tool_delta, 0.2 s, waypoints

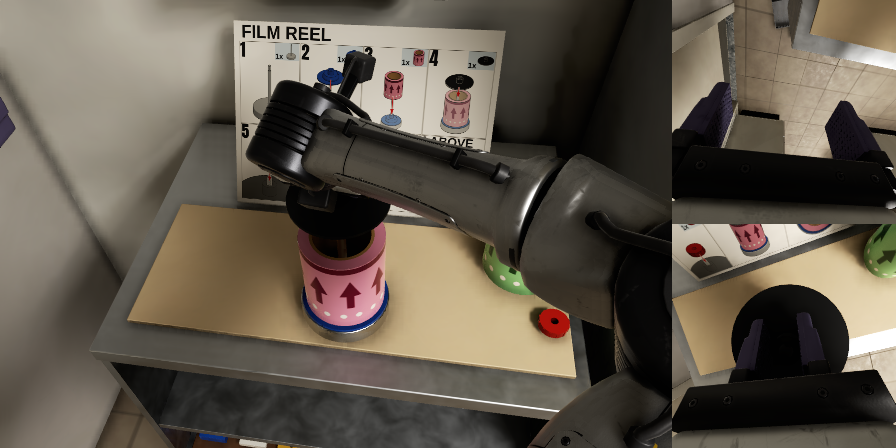R -17 445 461, 16 82 55, 96 0 -29, 27. L -419 351 457, 0 100 0, 99 0 -15, 94. Base. Camera 1607, -4 75 66, 100 5 0

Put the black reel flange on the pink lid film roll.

R497500505500500500473 L500500500 B500500500
